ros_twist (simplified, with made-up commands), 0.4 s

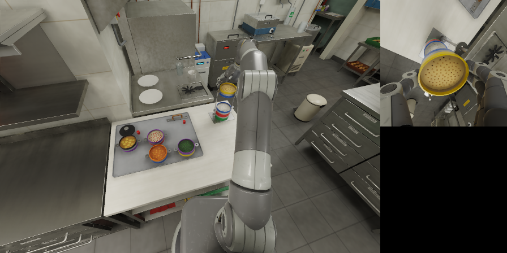R 820 -109 1116, 22 8 -97, 68 71 21, 104, tips 0 -64 176, 30 56 178, 0 63 178, -30 97 176. Base. Camera 17 156 1689, 64 -1 -77, -1 -100 0

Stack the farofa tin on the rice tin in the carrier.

twist: {linear: {x: -0.001, y: -0.001, z: -0.153}, angular: {x: 0.00, y: 0.00, z: 0.00}}
gripper: {position: 0.089}
thumb: {thumb_x: 0.000, thumb_y: 0.000, thumb_z: 0.000}
index: {index_x: 0.000, index_y: 0.000, index_z: 0.000}
middle: {middle_x: 0.000, middle_y: 0.000, middle_z: 0.000}
ring: {ring_x: 0.000, ring_y: 0.000, ring_z: 0.000}
cmd_vel: {linear: {x: 0.000, y: 0.000}, angular: {z: 0.000}}
